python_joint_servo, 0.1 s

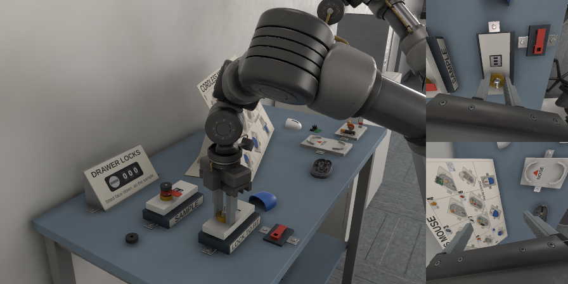R joints 137 42 -99 131 -84 18 -96, 458 -261 243, 38 0 -92, -92 -7 -38, 110. L joints 120 26 -126 106 -62 20 -135, 521 227 59, 0 0 -100, -86 51 0, 29. Torso joints 610. Camera 300 918 538, 31 -86 -40, -94 -33 0
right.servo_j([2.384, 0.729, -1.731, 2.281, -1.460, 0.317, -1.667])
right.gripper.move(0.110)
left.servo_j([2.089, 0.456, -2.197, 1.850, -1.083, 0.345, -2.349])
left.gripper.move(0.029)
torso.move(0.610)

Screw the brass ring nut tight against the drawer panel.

right.servo_j([2.384, 0.728, -1.731, 2.282, -1.460, 0.316, -1.665])
left.servo_j([2.111, 0.445, -2.237, 1.854, -1.046, 0.356, -2.821])
left.gripper.move(0.000)
